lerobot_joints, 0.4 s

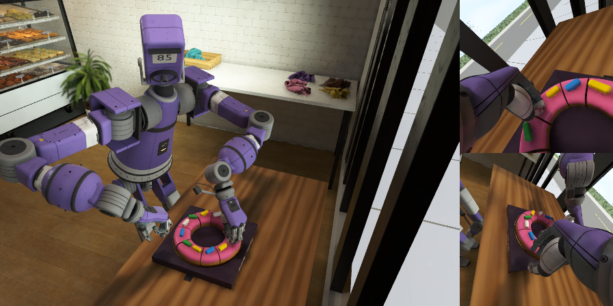R joints 100 96 -92 122 116 -55 -60, 327 -297 129, 0 0 -100, 27 96 0, 24, tips 15 27 124, 24 66 125, 6 66 125, -10 40 66. L joints 102 9 -101 98 38 -70 85, 487 -119 76, 4 -4 -100, -96 29 -5, 6, tips 14 -35 124, 22 -56 125, 9 -56 125, -10 -43 56. Torso joints 461. Base. Camera 924 -733 855, -51 69 -51, 79 61 3
{"right_j1.pos": 100.3, "right_j2.pos": 95.8, "right_j3.pos": -91.7, "right_j4.pos": 122.4, "right_j5.pos": 116.2, "right_j6.pos": -55.3, "right_j7.pos": -60.5, "right_grip.pos": 25, "right_thumb_x.pos": 14.7, "right_thumb_y.pos": 27.4, "right_thumb_z.pos": 124.4, "right_index_x.pos": 24.1, "right_index_y.pos": 66.5, "right_index_z.pos": 125.2, "right_middle_x.pos": 6.3, "right_middle_y.pos": 65.8, "right_middle_z.pos": 125.3, "right_ring_x.pos": -9.8, "right_ring_y.pos": 40.0, "right_ring_z.pos": 65.8, "left_j1.pos": 101.9, "left_j2.pos": 9.3, "left_j3.pos": -100.8, "left_j4.pos": 98.0, "left_j5.pos": 37.7, "left_j6.pos": -70.4, "left_j7.pos": 85.4, "left_grip.pos": 7, "left_thumb_x.pos": 14.2, "left_thumb_y.pos": -34.9, "left_thumb_z.pos": 123.7, "left_index_x.pos": 21.6, "left_index_y.pos": -56.1, "left_index_z.pos": 124.7, "left_middle_x.pos": 8.9, "left_middle_y.pos": -56.4, "left_middle_z.pos": 124.6, "left_ring_x.pos": -9.9, "left_ring_y.pos": -43.3, "left_ring_z.pos": 55.9, "t1.pos": 460.9, "forward.pos": 0.0, "left.pos": 0.0, "turn_left.pos": 0.0}

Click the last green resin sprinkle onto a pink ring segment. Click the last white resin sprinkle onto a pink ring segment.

{"right_j1.pos": 100.5, "right_j2.pos": 95.9, "right_j3.pos": -91.4, "right_j4.pos": 122.6, "right_j5.pos": 116.3, "right_j6.pos": -55.6, "right_j7.pos": -60.3, "right_grip.pos": 25, "right_thumb_x.pos": 14.4, "right_thumb_y.pos": 26.5, "right_thumb_z.pos": 124.3, "right_index_x.pos": 24.2, "right_index_y.pos": 67.1, "right_index_z.pos": 125.3, "right_middle_x.pos": 6.4, "right_middle_y.pos": 66.2, "right_middle_z.pos": 125.2, "right_ring_x.pos": -9.8, "right_ring_y.pos": 40.1, "right_ring_z.pos": 65.6, "left_j1.pos": 103.3, "left_j2.pos": 9.2, "left_j3.pos": -101.4, "left_j4.pos": 98.0, "left_j5.pos": 39.4, "left_j6.pos": -70.4, "left_j7.pos": 85.4, "left_grip.pos": 12, "left_thumb_x.pos": 14.3, "left_thumb_y.pos": -31.7, "left_thumb_z.pos": 123.7, "left_index_x.pos": 22.9, "left_index_y.pos": -59.0, "left_index_z.pos": 124.2, "left_middle_x.pos": 7.2, "left_middle_y.pos": -59.3, "left_middle_z.pos": 124.2, "left_ring_x.pos": -9.9, "left_ring_y.pos": -43.4, "left_ring_z.pos": 55.9, "t1.pos": 459.4, "forward.pos": 0.0, "left.pos": 0.0, "turn_left.pos": 0.0}
